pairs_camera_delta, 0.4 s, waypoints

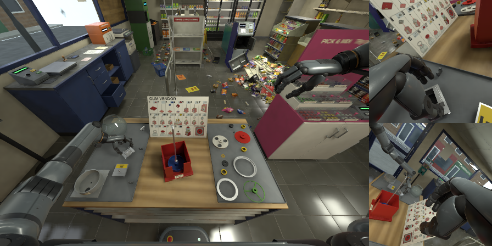R 360 -112 441, -39 58 72, -90 -40 -16, 33, tips 17 22 124, 26 71 125, 6 71 125, -13 40 67. L -377 166 791, 26 81 52, -64 55 -54, 57, tips 17 -10 124, 27 -84 125, 6 -84 125, -13 -40 66. Base. Head 0 46. Camera 743, 0 -70 -72

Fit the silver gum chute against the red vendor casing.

R: position x=+0 y=+0 z=+0 thumb thumb_x=+0 thumb_y=-1 thumb_z=+0 index index_x=+0 index_y=+0 index_z=+0 middle middle_x=+0 middle_y=+0 middle_z=+0 ring ring_x=+0 ring_y=+0 ring_z=+1 | L: position x=-1 y=+18 z=+18 rotation rx=+0.1 ry=-0.2 rz=+0.1 grip=+1 thumb thumb_x=+0 thumb_y=+1 thumb_z=+0 index index_x=+0 index_y=+0 index_z=+0 middle middle_x=+0 middle_y=-1 middle_z=+0 ring ring_x=+0 ring_y=+0 ring_z=-1 | base forward=+0 left=+0 turn_left=+0.0
